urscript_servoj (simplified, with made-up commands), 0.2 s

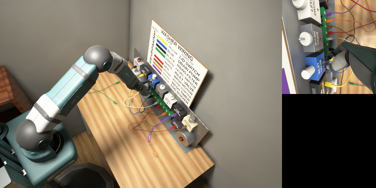R joints -6 58 95 -9 152, 726 69 186, 87 37 -33, -17 -40 -90, 2, tips 15 35 124, 18 58 126, 6 45 63. Torso joints 860. Base. Camera 110 -425 1134, 44 40 -80, 73 -68 7
servoj([-0.0987, 1.0105, 1.6578, -0.1596, 2.6465])
rq_move(250)
set_thumb([0.015, 0.035, 0.124])
set_index([0.018, 0.058, 0.126])
set_middle([0.006, 0.045, 0.063])
set_torso([0.860])
set_base([0.000, 0.000, 0.0000])

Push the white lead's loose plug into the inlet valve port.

servoj([-0.0995, 1.0109, 1.6561, -0.1603, 2.6454])
rq_move(236)
set_thumb([0.015, 0.031, 0.124])
set_index([0.016, 0.063, 0.126])
set_base([0.000, 0.000, -0.0002])
